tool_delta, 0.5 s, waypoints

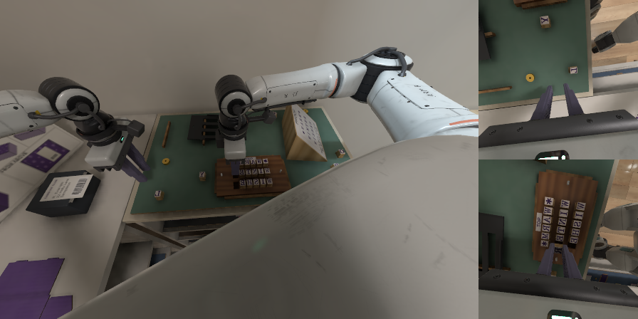R -14 441 275, 0 100 0, 7 0 -100, 20. L -297 429 248, 0 100 0, 8 0 -100, 29. Base. Head -28 55. Camera 513, 0 82 57, 100 0 0

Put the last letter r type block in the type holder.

R502501529500500500494 L500500500 B500500500 E501500
